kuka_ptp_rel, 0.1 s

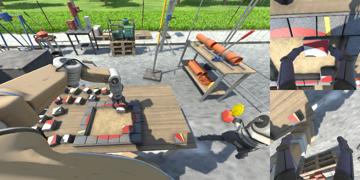R joints 107 46 -119 127 -70 0 -94, 308 -298 1006, 0 0 -100, -14 -99 0, 126, tips 0 -74 146, 0 74 147. L joints 79 28 -111 78 -62 -4 -107, 412 269 865, 0 0 -100, 39 -92 0, 64, tips 0 43 146, 0 -37 147. Torso joints 616. Base. Camera 92 27 1485, 64 24 -73, 35 -94 0

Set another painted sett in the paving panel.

L: PTP_REL {A1 -0.35, A2 -0.14, A3 -0.12, A4 -0.44, A5 0.34, A6 -0.05, A7 -0.25}
L: GRIP(48.5)
